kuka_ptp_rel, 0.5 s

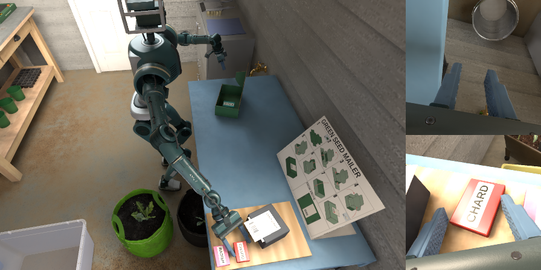R joints 78 79 -120 44 54 -10 -107, 415 -862 30, 50 -67 -54, -80 -60 -1, 68. L joints 32 57 -30 124 55 -98 51, 429 295 62, 31 3 -95, -13 99 -1, 30. Torso joints 389. Base. Camera 273 -1117 975, 1 65 -76, 100 -1 0

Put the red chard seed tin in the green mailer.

R: PTP_REL {A1 -0.04, A2 -0.03, A3 0.01, A4 -0.04, A5 -0.07, A6 0.03, A7 0.05}
R: GRIP(39.8)
